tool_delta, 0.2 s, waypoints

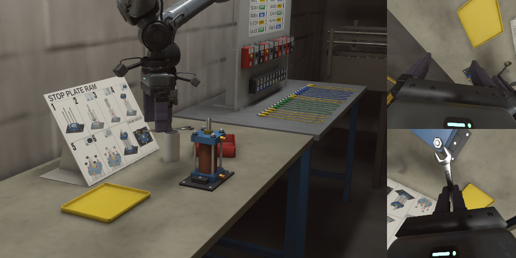R -78 383 1422, 0 100 1, 31 0 -95, 13. L -90 309 1194, 0 100 0, -33 0 94, 94. Base. Camera 564, 0 26 96, 100 -1 0

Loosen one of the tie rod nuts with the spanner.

R500500513500500500494 L500500500 B500500500
